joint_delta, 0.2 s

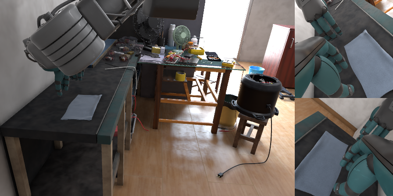R joints 43 52 -78 113 76 -46 -39, 361 -89 738, 0 0 -100, -1 100 0, 38, tips 15 21 124, 21 73 126, 4 73 125, -12 74 121. L joints 41 49 -74 110 76 -49 -40, 382 82 738, 0 -1 -100, -1 100 -1, 37, tips 15 -21 124, 21 -73 125, 4 -73 125, -13 -73 122. Torso joints 312. Base. Camera 57 886 1097, -1 -91 -42, -100 -2 6

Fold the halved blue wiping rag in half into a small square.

R470446474502401511575499t500500500m500501500r500499501 L487438481465441513540499t500500500i500500500m500500500r500499500 B500500500
